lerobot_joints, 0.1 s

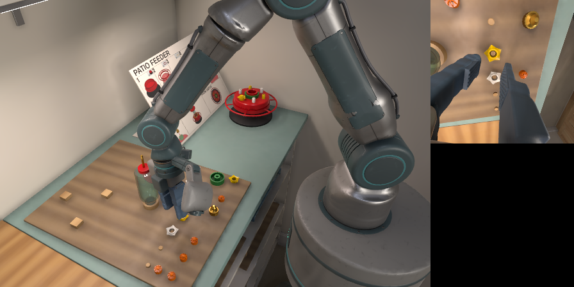R joints -27 26 119 7 42 -54, 411 213 61, -15 2 -99, -96 26 15, 35. Torso joints 180. Base. Camera 64 645 694, 39 -69 -61, -88 -48 -1
{"j1.pos": -26.5, "j2.pos": 26.3, "j3.pos": 118.7, "j4.pos": 7.2, "j5.pos": 42.0, "j6.pos": -54.2, "grip.pos": 39, "t1.pos": 179.8, "forward.pos": 0.0, "left.pos": 0.0, "turn_left.pos": 0.0}

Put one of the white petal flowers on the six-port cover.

{"j1.pos": -30.1, "j2.pos": 28.8, "j3.pos": 116.2, "j4.pos": 9.3, "j5.pos": 41.5, "j6.pos": -53.1, "grip.pos": 39, "t1.pos": 179.8, "forward.pos": 0.1, "left.pos": 0.0, "turn_left.pos": 0.0}
